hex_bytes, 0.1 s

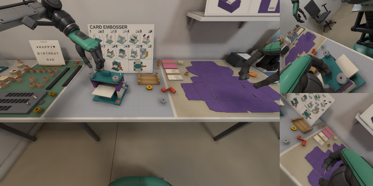R 338 175 224, 0 100 0, -20 0 98, 24, tips 15 27 125, 23 66 126, 6 67 126, -10 41 66, -21 39 59. L -208 223 383, 0 100 -1, -95 0 31, 32, tips 15 -24 124, 24 -71 126, 7 -70 125, -10 -40 66, -22 -39 60. Base. Head 0 32. Camera 388, 0 72 69, 100 0 0

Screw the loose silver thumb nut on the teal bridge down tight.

800800800800800800BEC8008008008008008008008008008008008008008008007E7809804804802723ABA800800800800800800800800800800800800800800800800800800800800
